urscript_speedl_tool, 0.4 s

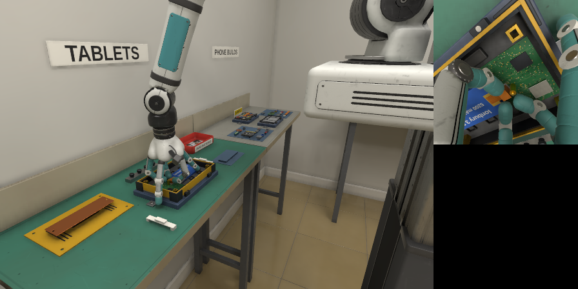R -137 372 680, 4 100 7, -88 0 47, 19, tips 0 -17 132, 92 -30 144, 10 15 132, -10 14 132, -98 -33 141. Base. Camera 401, 0 35 94, 100 -1 0

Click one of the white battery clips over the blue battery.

speedl(in_tool([0.004, -0.009, -0.086, 0.00, 0.00, 0.02]), a=5)
rq_move(219)
set_thumb([0.000, -0.004, 0.003])
set_index([0.038, -0.014, -0.025])
set_middle([0.002, 0.002, 0.003])
set_ring([-0.003, 0.006, 0.002])
set_little([-0.012, -0.002, -0.010])
set_base([0.000, 0.000, 0.000])
